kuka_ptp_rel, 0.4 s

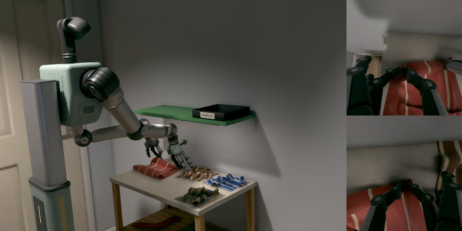R joints 35 -15 -17 45 15 -70 95, 672 -18 21, 22 3 -97, 4 -100 -2, 0, tips 0 -6 145, 23 85 142, 0 5 147, -23 84 143. L joints 16 1 -20 84 6 -74 104, 640 123 66, 43 -1 -90, 0 -100 1, 0, tips 0 5 146, 23 -78 145, 0 -13 147, -23 -78 145. Torso joints 846. Base. Camera -725 -1553 701, 66 73 -18, 74 -67 -6

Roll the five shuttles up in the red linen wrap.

R: PTP_REL {A1 -1.09, A2 0.40, A3 -0.93, A4 3.74, A5 1.02, A6 -2.66, A7 -0.62}
R: SET_thumb({thumb_x 0.0, thumb_y -9.0, thumb_z 6.5})
R: SET_index({index_x 0.0, index_y -4.0, index_z 2.1})
R: SET_middle({middle_x 0.0, middle_y 12.2, middle_z 11.1})
R: SET_ring({ring_x 0.0, ring_y -0.5, ring_z 1.2})
L: PTP_REL {A1 0.01, A2 -0.01, A3 0.04, A4 -0.07, A5 -0.03, A6 0.06, A7 -0.02}
